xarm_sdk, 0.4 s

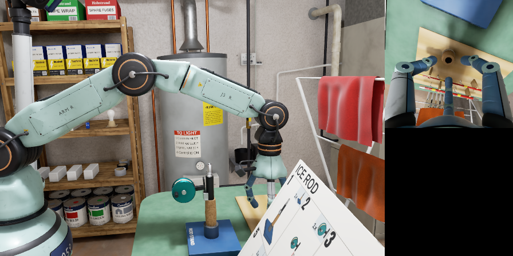R 643 -59 960, -2 0 -100, 23 97 0, 54, tips 0 -35 146, 30 17 147, -31 17 146. Base. Camera 374 -742 1319, 11 98 -19, 99 -11 -4
arm.set_servo_cartesian([642.7, -59.4, 960.3, -180.0, -1.0, 166.7])
arm.set_gripper_position(322)
arm.move_thumb(0.0, -34.9, 146.5)
arm.move_index(30.0, 17.4, 146.7)
arm.move_middle(-30.5, 17.3, 146.4)
base.move(0.0, 0.0, 0.0)

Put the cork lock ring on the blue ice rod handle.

arm.set_servo_cartesian([643.0, -59.4, 952.4, -180.1, -1.0, 166.6])
arm.set_gripper_position(324)
arm.move_thumb(0.0, -35.1, 146.5)
arm.move_index(30.2, 17.6, 146.7)
arm.move_middle(-30.5, 17.7, 146.0)
base.move(0.0, 0.1, 0.0)
